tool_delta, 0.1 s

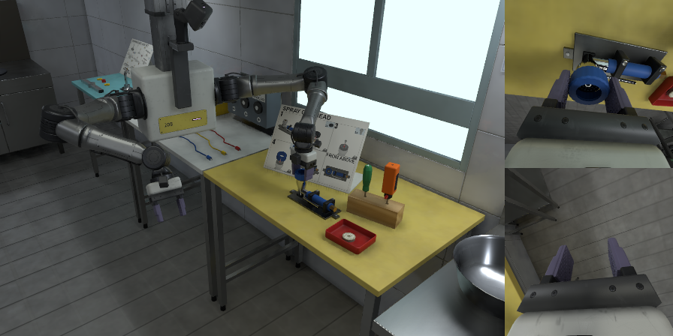R -247 685 1030, 25 84 -48, -89 0 -46, 58. L 188 774 1447, 0 100 0, 61 0 -79, 57. Base. Camera 884, 0 46 89, 100 1 0

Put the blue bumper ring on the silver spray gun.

R500500500 L500500506500500500489 B500500500
